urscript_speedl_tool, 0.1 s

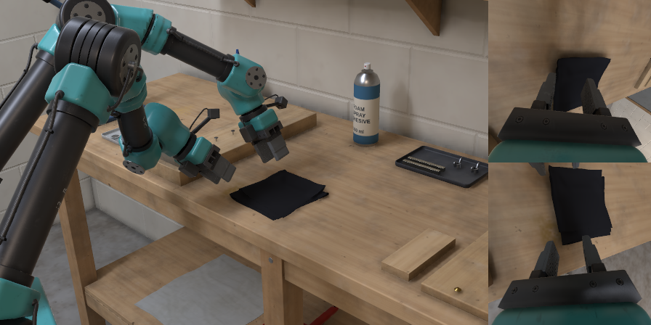R -87 642 1329, 70 70 12, 55 -43 -72, 42. L 34 642 1420, 41 89 -21, 54 -42 -73, 45. Camera 1609, -2 42 91, 100 6 0

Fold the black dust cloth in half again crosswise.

speedl(in_tool([0.034, 0.055, -0.193, 0.35, -0.53, 0.10]), a=5) # right
rq_move(33) # right
speedl(in_tool([0.018, 0.051, -0.171, 0.40, -0.20, 0.01]), a=5) # left
rq_move(24) # left
